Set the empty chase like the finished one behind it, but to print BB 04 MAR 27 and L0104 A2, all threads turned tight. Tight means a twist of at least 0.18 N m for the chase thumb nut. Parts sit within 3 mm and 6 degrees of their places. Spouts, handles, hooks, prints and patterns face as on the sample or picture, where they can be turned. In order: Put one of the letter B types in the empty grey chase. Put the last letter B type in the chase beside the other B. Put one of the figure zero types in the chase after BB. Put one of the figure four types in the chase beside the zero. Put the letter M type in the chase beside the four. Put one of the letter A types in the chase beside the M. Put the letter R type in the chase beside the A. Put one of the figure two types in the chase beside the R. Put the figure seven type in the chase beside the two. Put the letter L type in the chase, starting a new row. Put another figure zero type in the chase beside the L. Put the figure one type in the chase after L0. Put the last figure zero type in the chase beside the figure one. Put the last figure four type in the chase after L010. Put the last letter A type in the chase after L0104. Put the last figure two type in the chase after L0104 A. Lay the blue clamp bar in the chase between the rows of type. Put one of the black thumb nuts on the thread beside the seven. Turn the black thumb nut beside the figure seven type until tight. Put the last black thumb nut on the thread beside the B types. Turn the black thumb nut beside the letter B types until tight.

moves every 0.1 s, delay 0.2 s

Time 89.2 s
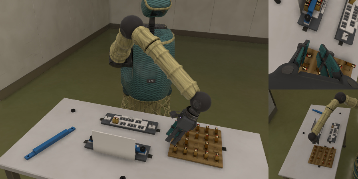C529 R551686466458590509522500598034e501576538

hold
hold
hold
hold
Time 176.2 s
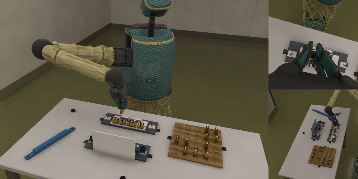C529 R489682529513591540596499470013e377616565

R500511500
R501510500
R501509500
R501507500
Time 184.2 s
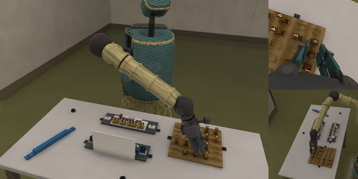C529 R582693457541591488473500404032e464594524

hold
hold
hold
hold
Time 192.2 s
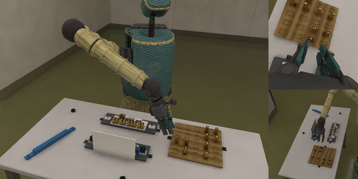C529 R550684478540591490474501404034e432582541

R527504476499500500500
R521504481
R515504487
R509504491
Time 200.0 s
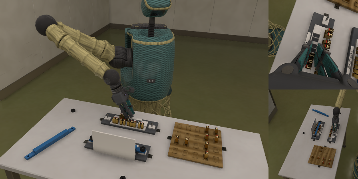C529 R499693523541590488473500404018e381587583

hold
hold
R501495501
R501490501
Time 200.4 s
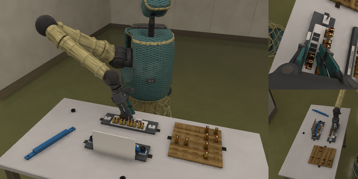C529 R499694523541590488473500404031e381587583

R501483500
R502477499
R507478496
R512487491
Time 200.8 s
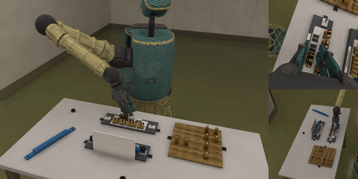C529 R499689523541590488473500404031e380587585

R519496486
R526499482
R533499477
R539499472500500500500
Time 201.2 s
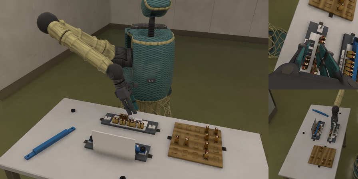C529 R505684519541591488473500404031e384584582

R545499468
R549500465e550490459
R551500463e552494460
R553499462e551499462
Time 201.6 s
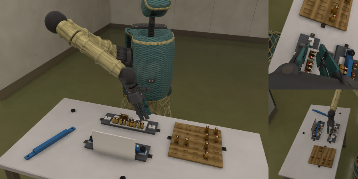C529 R522684506540591489473500404031e401578566

R554499462e551503463
R554499461e551506465
R554499461499500499503e550510467
R553500461e550513469
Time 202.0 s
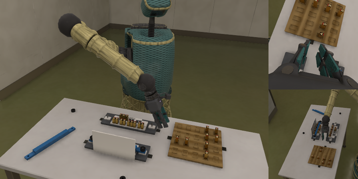C529 R545684489540591489473500404031e423577549

R552500461e550514472
R553499461499500500500e550516474
R550499464e548518477
R545500467e543518481
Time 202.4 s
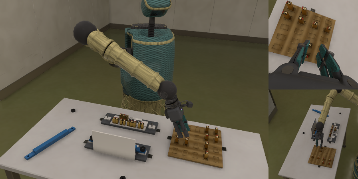C529 R568684473540591489474501404034e445583535

R537501472499500499500e537517485
R530503476e531515488
R523505481e524512491
R517505487
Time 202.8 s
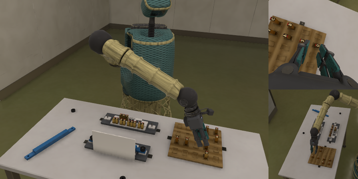C529 R586684459540591490474501403034e464591526

R510504492
R506503495
R503503497
R501504499
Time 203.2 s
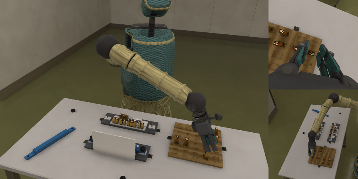C529 R593686454541591489474500403034e472596523

hold
hold
hold
hold
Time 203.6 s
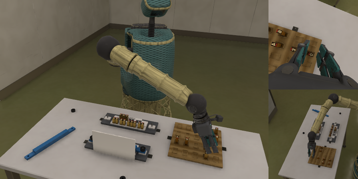C529 R593688454541591489474500403034e473597522

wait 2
R500503500500501500500
R500506500
R500509500500501500500
R500510500
R501510501
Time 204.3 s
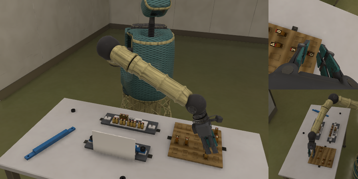C529 R593689454541591488473500404034e473597522

R501508500
R500506500
R500504500
hold
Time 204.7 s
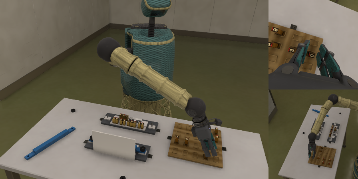C529 R593693454541591488473500404034e474599521

hold
R500500500500500500466
hold
hold
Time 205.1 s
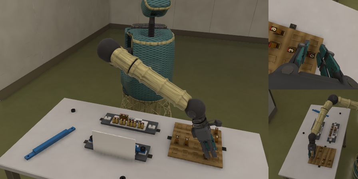C529 R593694454541591488473500404034e474599521

hold
hold
hold
R500493501
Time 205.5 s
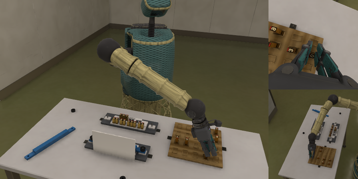C529 R593694454541591488473500404018e474599521

R500485501
R500474501
R499468501e498485508
R496475503
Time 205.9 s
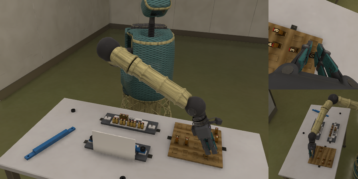C529 R593690454541591488472500404018e473598522

R491486507
R485495511
R478498516
R471500522
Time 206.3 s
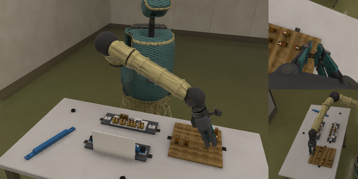C529 R591681456541591488472499404018e471592525

R464499527
R459500531e460483518
R455500534e457482521
R451500537501499501500e453484524
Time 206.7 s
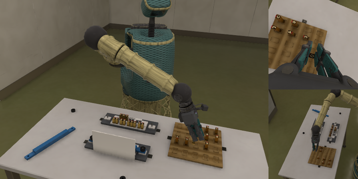C529 R577681466541590488472499404018e458587529

R448500539e451485527
R447500540e450488529
R447500539e449491531
R448500539501499501500e449494533
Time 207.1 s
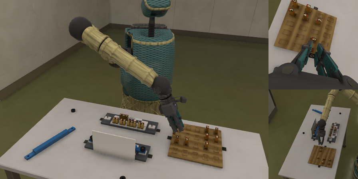C529 R556681482541590488473500404018e438579540

R448500539e449497535
R447500539e448500538
R449500538e449504539
R453500536e452507538
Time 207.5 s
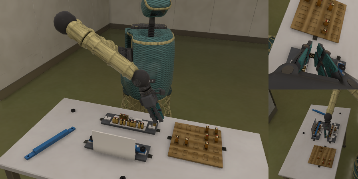C529 R533681499541590488473500404018e416576555

R457501532e456510537
R464500527e463511533
R470500522e469511528
R478501516500499501500e478509521
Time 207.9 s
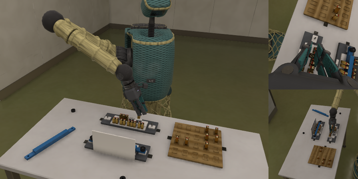C529 R514681514541590488473500404018e395579572

R484503511e485507514
R490507506e491506507
R493512504e495505501
R496514502e499504498
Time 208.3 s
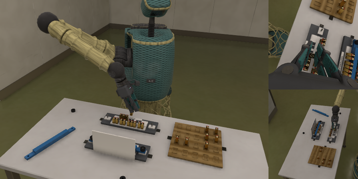C529 R505682521541591489474500403018e385583582

R498511501e501502497
R500510500e502501496
R500509500e502501496
R500508500e501501497
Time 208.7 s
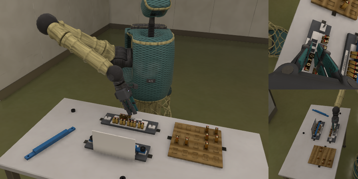C529 R503687522541591489474500403018e383585582

R500505500e501500498
R500503500e500500499
Re500500499
hold
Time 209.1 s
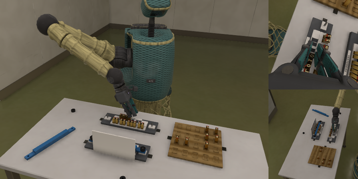C529 R503690522541591489474500403018e384585580

hold
hold
R500501501500501500500
R500503501500502500500
R500504500
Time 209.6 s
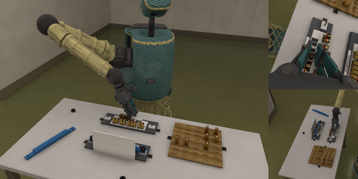C529 R503691522541591489474500403018e384585580

R500503500
R500504500
R501504501
R501504501
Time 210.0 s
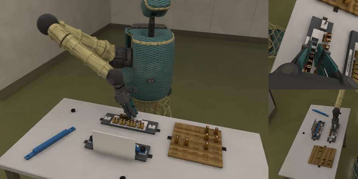C529 R503692522541591488472500404018e385585580

R501503501
hold
hold
R501502501501500500513
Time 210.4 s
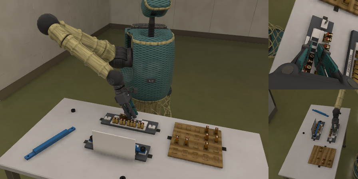C529 R503693522540591488472499404018e385585579

hold
hold
hold
R500496500
R500491501
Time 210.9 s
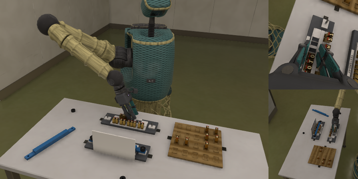C529 R503694522540591488472500404031e385585579

R501483500500501500500
R502477500500502500500
R506478498500505500500
R511486495500509500500
